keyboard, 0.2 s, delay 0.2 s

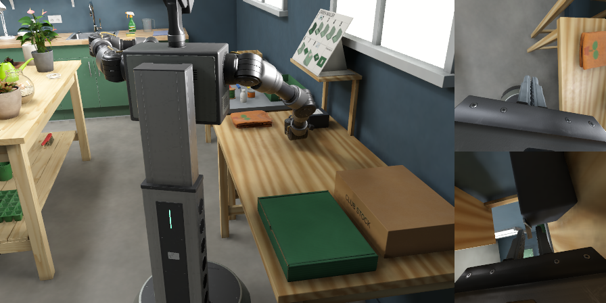R 385 765 2181, 40 0 92, 0 100 0, 24. L -300 635 2133, 24 93 27, 96 -20 -17, 3. Base. Camera 1658, -1 41 91, 100 2 0

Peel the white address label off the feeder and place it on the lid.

R> x17 L> z3
